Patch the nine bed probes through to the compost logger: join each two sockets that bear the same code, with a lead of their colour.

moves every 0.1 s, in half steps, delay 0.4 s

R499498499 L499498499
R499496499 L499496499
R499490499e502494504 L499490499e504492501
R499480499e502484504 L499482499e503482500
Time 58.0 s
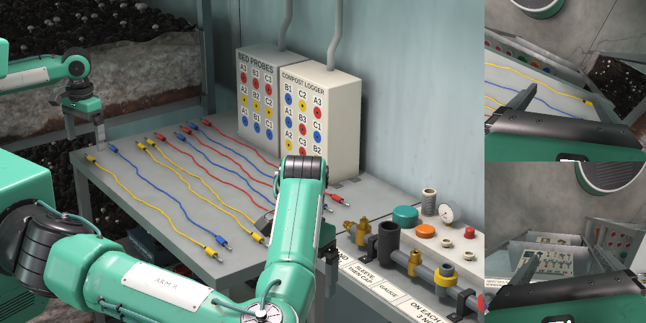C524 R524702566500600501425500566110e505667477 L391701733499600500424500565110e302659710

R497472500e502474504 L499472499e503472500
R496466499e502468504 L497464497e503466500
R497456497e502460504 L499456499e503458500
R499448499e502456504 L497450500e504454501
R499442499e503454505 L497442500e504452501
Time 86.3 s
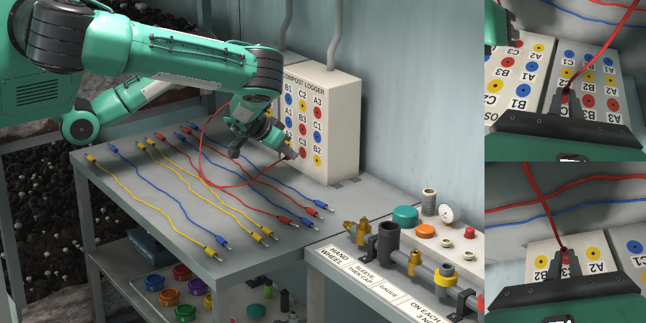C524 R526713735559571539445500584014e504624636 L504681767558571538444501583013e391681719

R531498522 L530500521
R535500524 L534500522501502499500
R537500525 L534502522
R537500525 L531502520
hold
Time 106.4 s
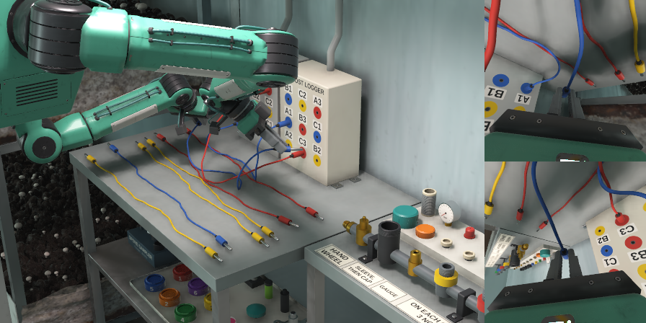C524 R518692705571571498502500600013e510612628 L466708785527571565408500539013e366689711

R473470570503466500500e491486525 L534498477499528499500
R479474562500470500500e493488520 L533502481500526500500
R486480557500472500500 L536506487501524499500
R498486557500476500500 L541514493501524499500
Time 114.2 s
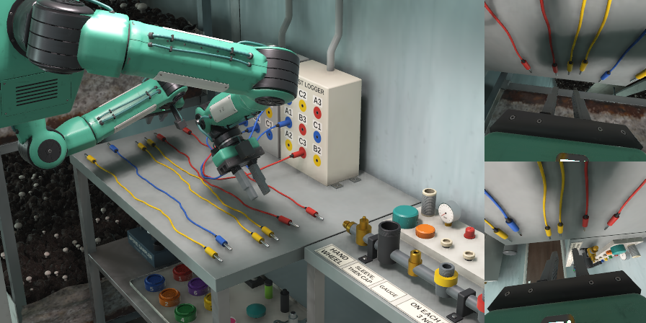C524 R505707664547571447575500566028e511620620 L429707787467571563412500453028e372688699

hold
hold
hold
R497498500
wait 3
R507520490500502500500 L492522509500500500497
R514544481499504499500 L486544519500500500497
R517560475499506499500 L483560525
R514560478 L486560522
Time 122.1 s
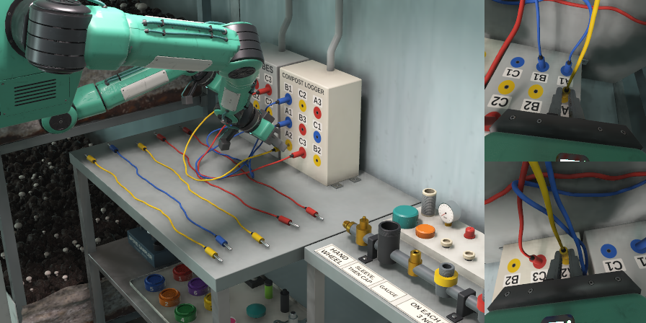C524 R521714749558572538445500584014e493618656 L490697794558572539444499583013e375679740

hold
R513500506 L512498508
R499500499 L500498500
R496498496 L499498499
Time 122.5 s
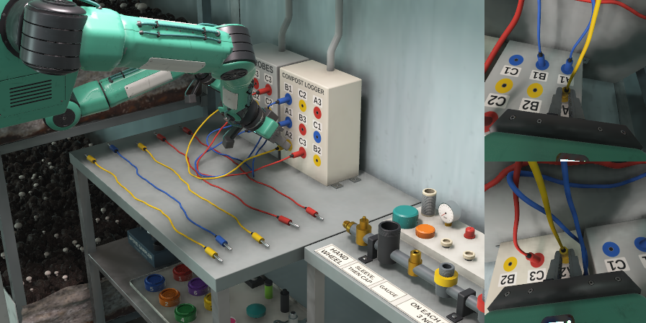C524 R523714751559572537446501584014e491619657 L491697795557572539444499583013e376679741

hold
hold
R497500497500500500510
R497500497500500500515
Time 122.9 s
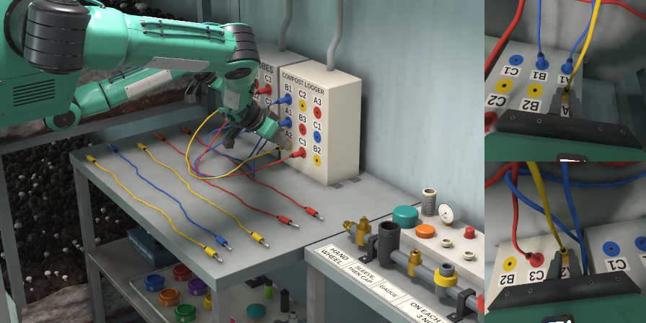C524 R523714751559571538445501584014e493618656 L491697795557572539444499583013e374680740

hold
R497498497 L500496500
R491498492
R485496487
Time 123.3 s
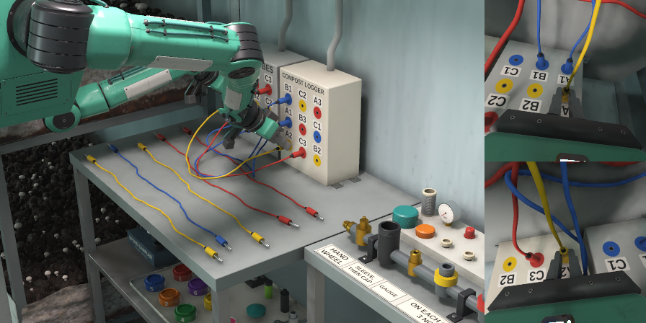C524 R523714751559571538445501584028e493618656 L491697795558571539444500583013e374680740

R487496488
R495498493500500500500
hold
R500498497500500500471
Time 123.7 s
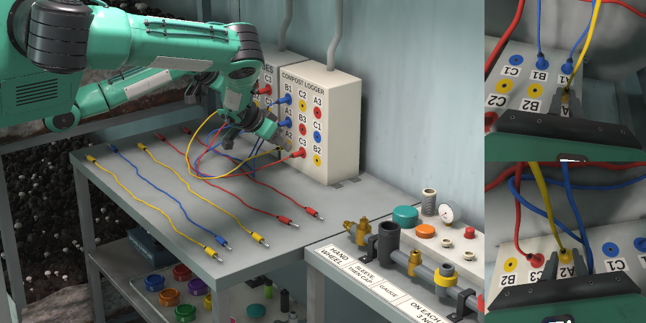C524 R522714750559571539445500584028e494617655 L491697795558571539444500583013e374680740

hold
hold
hold
hold
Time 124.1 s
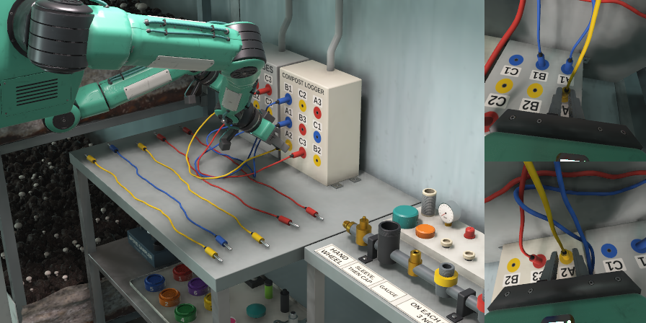C524 R521714749559571539445500584029e494617655 L491697795558571539444500583013e374680740

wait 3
R498496496
hold
hold
R509498502 L509498505
R519498509 L518498513
R525500514 L524498516
R528500517 L527500518
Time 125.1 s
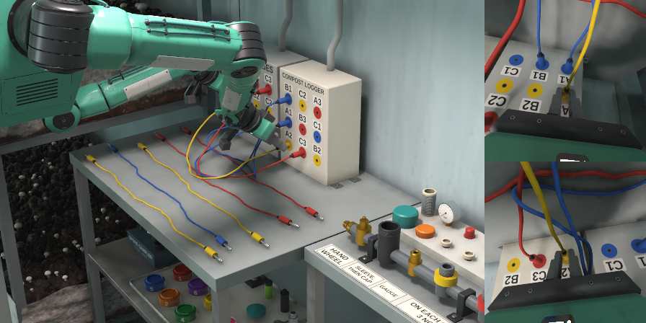C524 R521714749559571539445500584014e494617655 L491697795558571539444500583013e374680740

R528500517
hold
hold
R510500504 L507498507
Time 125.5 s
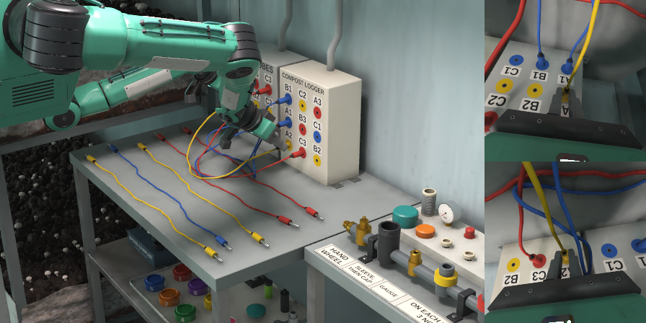C524 R521714749558572538445500584014e493619656 L491697795557572539444500583013e376679741

R497498495 L494498497
R495498493 L493498496
L497496497
hold
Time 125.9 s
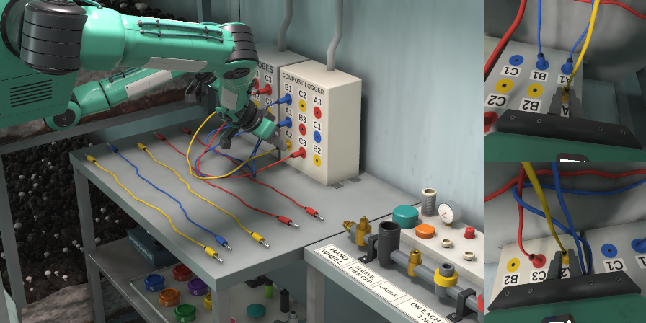C524 R521714749558572538445500584014e493618656 L491697795557572539444500583013e376679741

hold
R500498497500500500510 L498498496501500499510
R497498500500500500515 L498498496501500499515
L497498495
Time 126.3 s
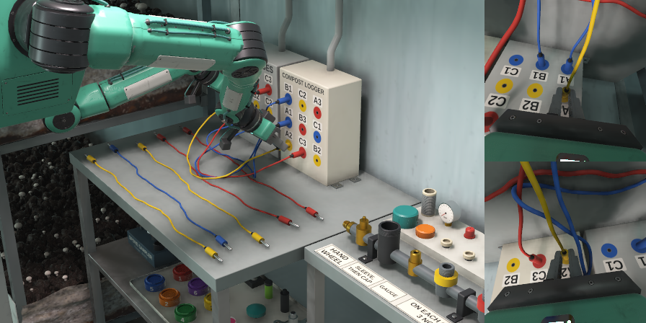C524 R521714749559571539445500583014e495617655 L491697795558571539444500583013e374680740

R494494497 L496494496
R482480487 L488486492500496500500
R466462475 L477476487500490500500
R448440462 L464476484501482499500
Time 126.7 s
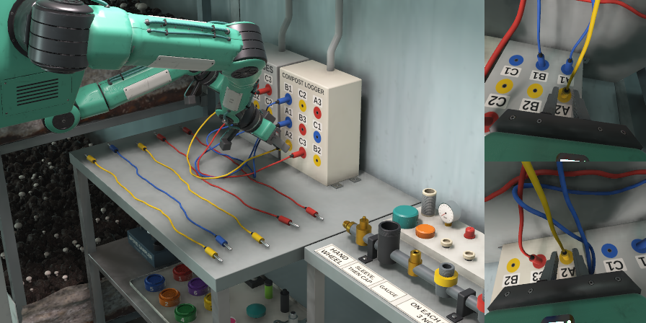C524 R520714750559571539445500583028e494617655 L491697795558571539444500583028e373680740

R436428451 L452482481501476499500
R432422450500502500500 L448492483500474500500
R432424450 L448500486500472500500e487514467
R433426449500508500500e514446491 L450506490500470500500e487514467
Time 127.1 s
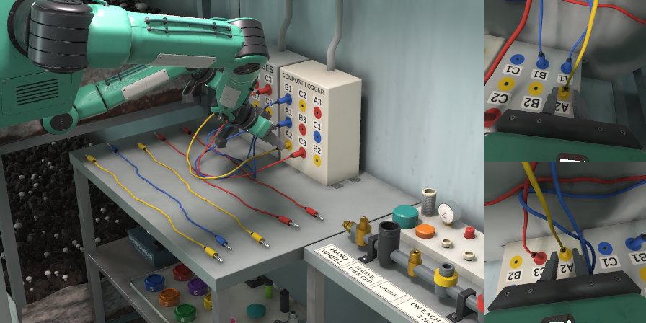C524 R516709747559571539445500583029e498611652 L488694793557571542440500580028e371682737

R442434445500514500500 L450508490500470500500
R460460437500524500500 L448510489500470500500
R485490427500534500500 L448510489501470501500
R500512422499540499500 L450510487501472501500
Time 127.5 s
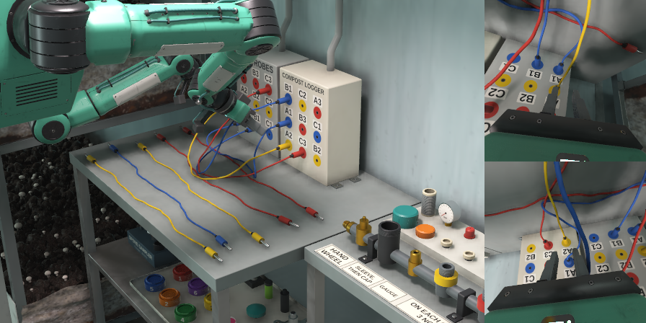C524 R502693737559571538446500584029e503599648 L477693790548571552426500567028e367685729

R506516422499540499500 L448510489500472500500
R504518420500540500500 L448510489500470500500
R504518420500540500500 L447512490500470500503
R504522420500540500500 L448510489500470500500
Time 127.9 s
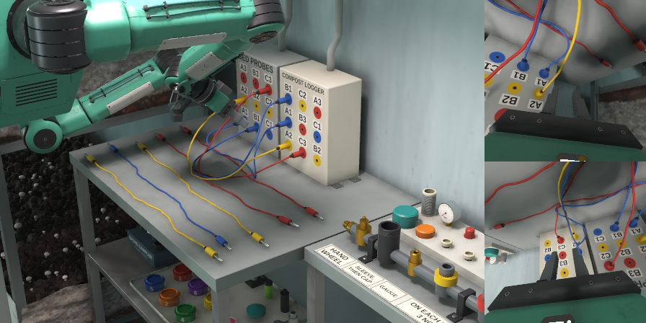C524 R495687723565571527462500593029e505598646 L467696789535571561413500550028e364688721

R506522422499540499500 L448512489500470500500
R507522423500538500500 L450510487501472501500e494502473
R507522420499538501503 L447512487501472501500
R506522422500538500500 L448510489500472500500
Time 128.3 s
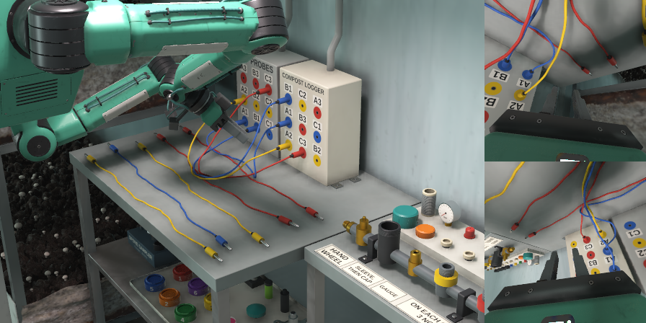C524 R496691707570571507490500600029e506604641 L456699787522571567405500531031e362690712

R503522422499540499500 L447512487500470500500
R503522422499540499500 L447510487500470500500
R504522423500538500500 L448510489500470500500
R504520423500538500500 L448512486500472500500
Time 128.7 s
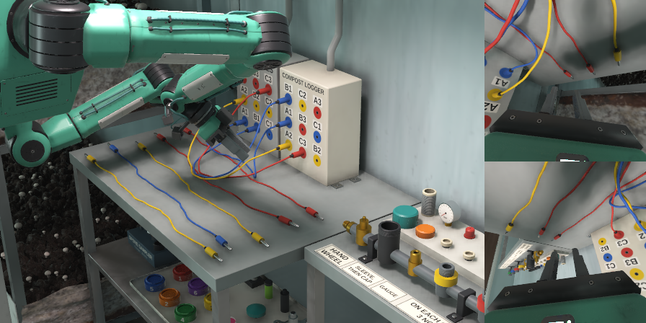C524 R498696691569571487518500598032e508610635 L445701785508571570401500511031e360690706

R501520423500538500500 L448512486500472500500
R501522423500540500500 L450512487500472500500e498500482
R502522426500538500500 L451510489500474500500
R501516439499530499500 L461508492500478500500
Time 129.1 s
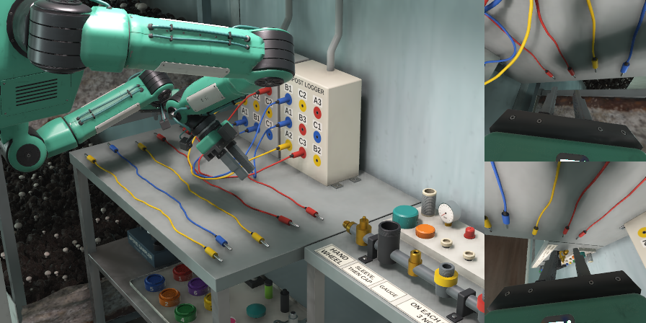C524 R499701675563571469545500589032e510616626 L435704782493571570401500489031e359690699

R499512456500522500500 L474504493500484500500
R499506477500512500500 L486502495
hold
hold
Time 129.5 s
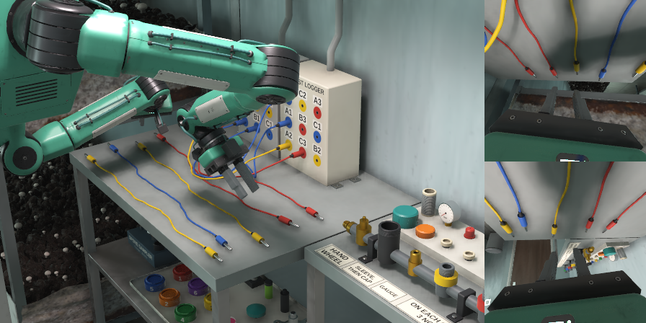C524 R499706660552571452567500574032e511620617 L425706780480571568404501471031e358690694

hold
hold
hold
hold
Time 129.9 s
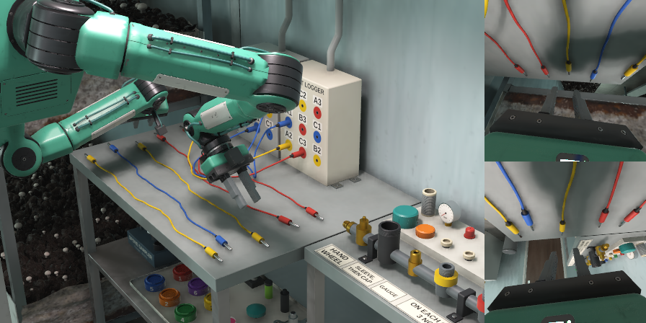C524 R499707656548571449573500569032e512621614 L422707779476571566406501466031e358690693

hold
R504522496 L493522510
R511546488 L490544520
R515560484 L487560526
R515558484 L489560525500500500500
R508552488 L491554516
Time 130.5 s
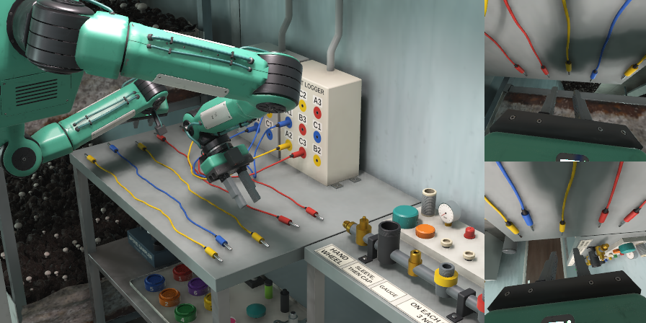C524 R500709656549571449573500569032e511622615 L422709780476571566406500466031e358690694

R504542493 L493542507e495502512
R500536497 L496534502500500500500e496500510
R499530499 L499530501
R497516500 L500518500
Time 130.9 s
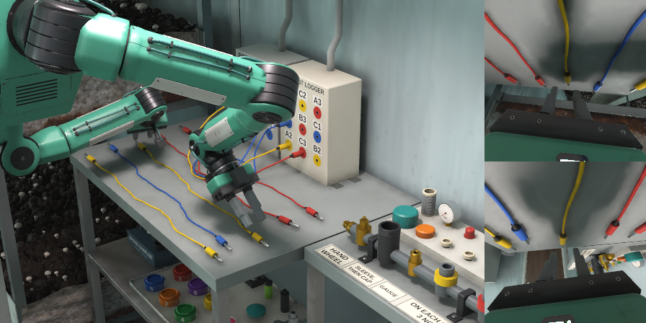C524 R503721653549571448573500569032e509628614 L420721785476571566406500466031e356690696

R497506500 L499506499
hold
R500500500500500500469 L499500499500500500469
hold
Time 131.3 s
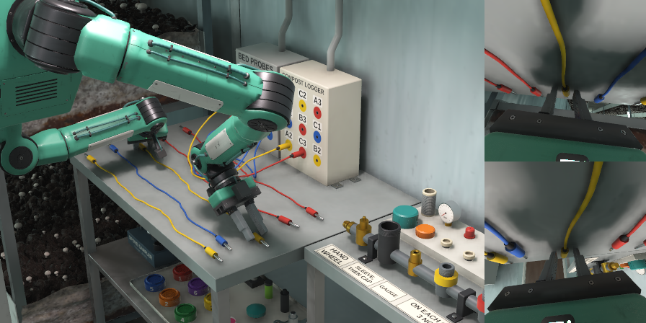C524 R503727652549570448573500569032e507631615 L420727785476571566406500466031e355690697

hold
hold
hold
hold
hold
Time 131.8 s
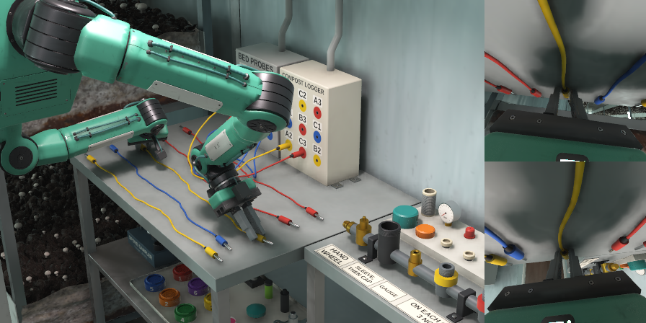C524 R503727653549570448573500569013e507631615 L420727785476570567406500466014e355690697

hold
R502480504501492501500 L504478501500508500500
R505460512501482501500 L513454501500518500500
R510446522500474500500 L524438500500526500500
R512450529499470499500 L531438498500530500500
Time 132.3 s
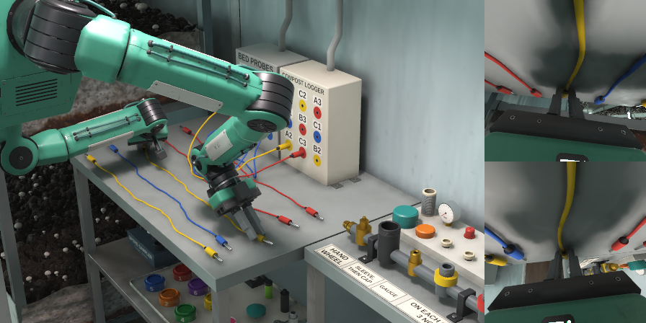C524 R503727653549570449573500569014e507631615 L420727785476570567406500466014e355691697

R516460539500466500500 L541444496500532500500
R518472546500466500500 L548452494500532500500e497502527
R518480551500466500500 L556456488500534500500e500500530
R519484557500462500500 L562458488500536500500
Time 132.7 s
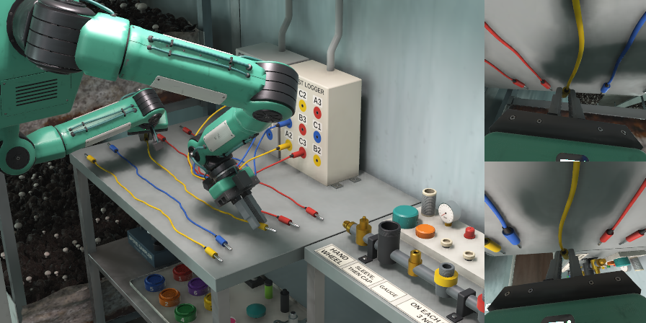C524 R506718657556571458560500580015e510624616 L425717785487571570402500482014e353691698

R519486563501460499500 L566460484500538500500
R521490564501460499500 L567462482500540500500
R521492567500460500500 L570462482499540499500
R521494567500460500500 L573464482499540499500
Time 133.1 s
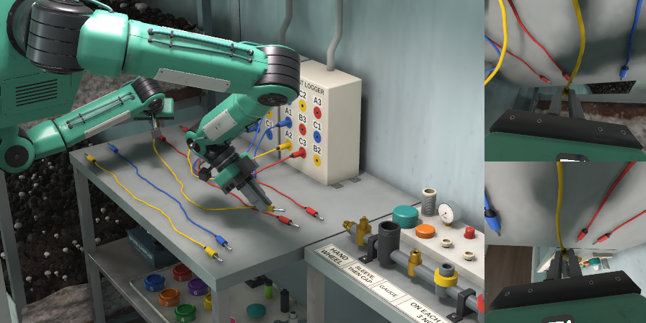C524 R510714667565571473538500593013e511618620 L436707784504571571400500506014e353691703

R518494570500460500500 L573466482500538500500
R519496568500460500500 L573468482500538500500
R519496568501460501500 L573468482499538499500e524492548
R519496565501460501500 L570472482499538499500
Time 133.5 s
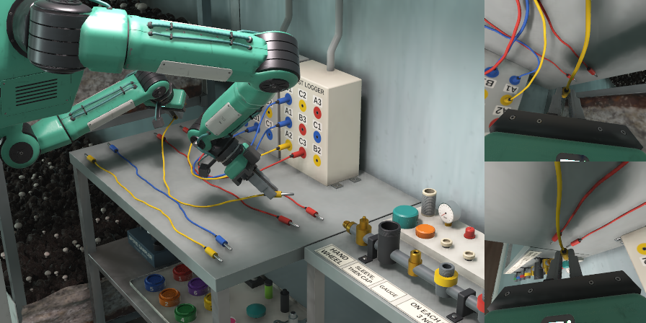C524 R514713681570571493510500600013e511613625 L451700780524571566406500534014e355690710

R519496560500464500500 L564478485500534500500
R519498554501468499500 L559482488501530499500
R515498549503472500500 L555488490500528497500
R515498546501474501500 L551496491499526499500
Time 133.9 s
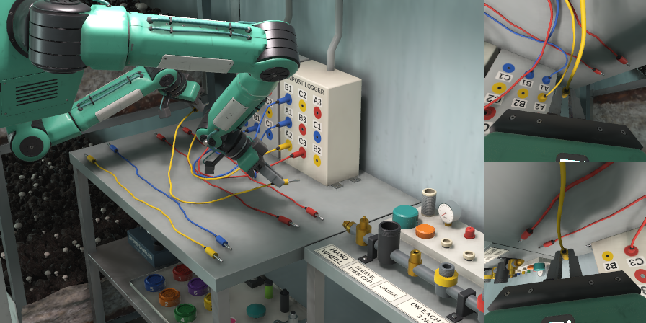C524 R519712696569571513481500598013e511609629 L466694776541571557419500558014e360689719

R520500547500476500500 L552506498500522500500
R525502550500476500500e497508503 L555518504500520500500
R528504547500478500500e498524493 L553524507500518500500
R526506540500482500500 L543522506500516500500
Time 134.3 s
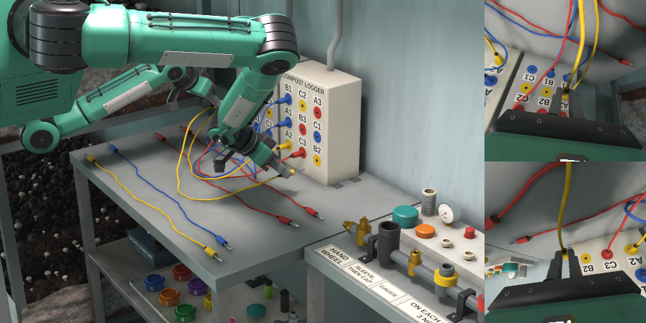C524 R523712707565571528461500592013e510607631 L479692774552571548432500574014e365687725

R516502525501488499500 L524512503
L506504500
hold
hold
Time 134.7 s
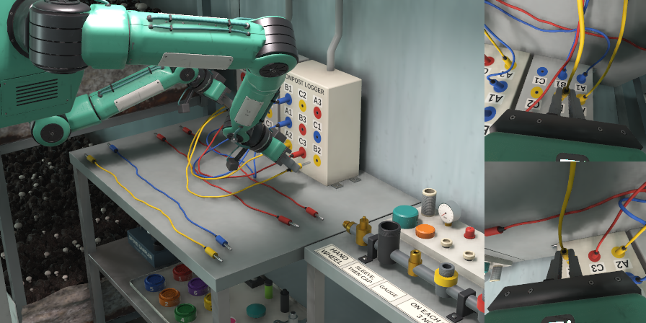C524 R529713717560571537447500585013e510610631 L490696776558571541443499582014e371684731

hold
hold
hold
R500500497
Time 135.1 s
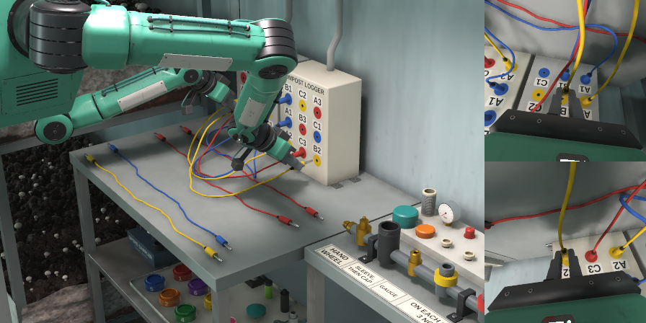C524 R529713718559570539445500583013e510610631 L491697776558571540444500583014e371684731

hold
L499498499
hold
hold
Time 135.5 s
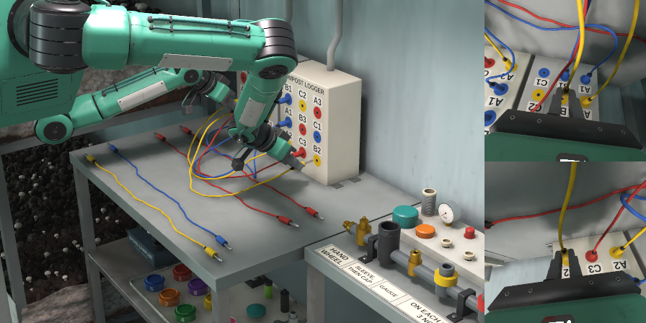C524 R529714718559570539445500583013e510610631 L491697776558571540444500583014e371684731

R500496500495500509500e501500499 L503498500
R502496504489502515500e501504496 L506498503
R507496507492500512500 L510498504
R507500507497500506500 L512498508
R515498511 L515498511
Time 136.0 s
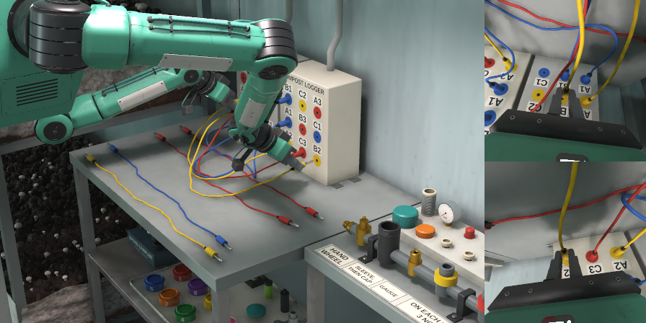C524 R530714718558572538445500583013e510610631 L491697776558571540444500583014e372684731

R516498512 L516498512
L510498507
R504498501
hold
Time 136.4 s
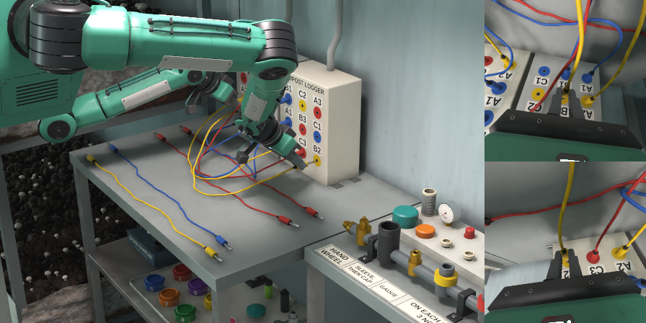C524 R532714720554577535445500584013e510610631 L494697778558571540444500583014e374683732

hold
hold
hold
R510496507 L510498507
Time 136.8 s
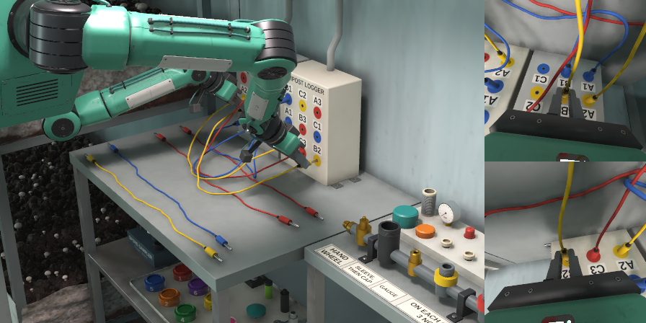C524 R534714721554577535445500584013e510610632 L495697779558571540443500582014e376682732

R522496514 L524498516
R531498520 L531498520
R532498521 L532500521
R532500521 L534500522
R534500522 L532502521
R528500517 L526502516
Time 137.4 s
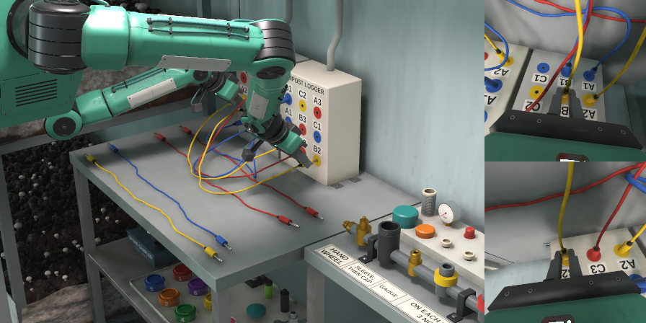C524 R536713722553577535445500584014e509611633 L498697780558571540443500582014e379681734

hold
hold
R507498504 L509500505
R496496496 L496498496
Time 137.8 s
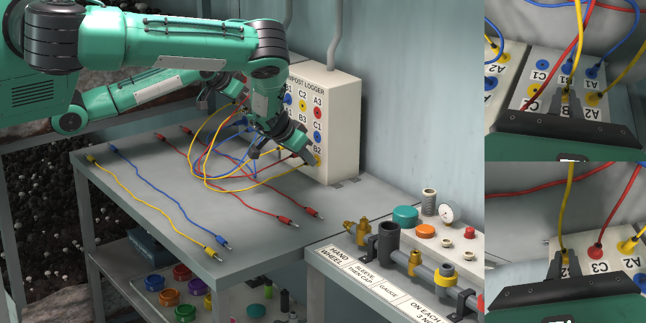C524 R538714724553578534445500584014e507612635 L500697782557572539444499583014e382679735

R494496495 L496498496
R497496497
hold
hold
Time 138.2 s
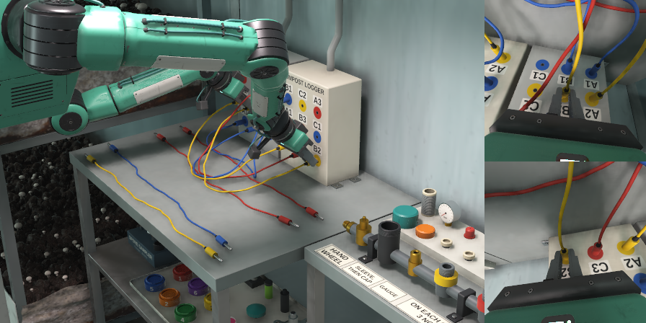C524 R538714724553577535445500584014e508611634 L500697782557572539444500583014e381680734

R499498499501500499510 L499496499501500499510
R497498497501500499515 L499496499501500499515
hold
R494496495 L497494497
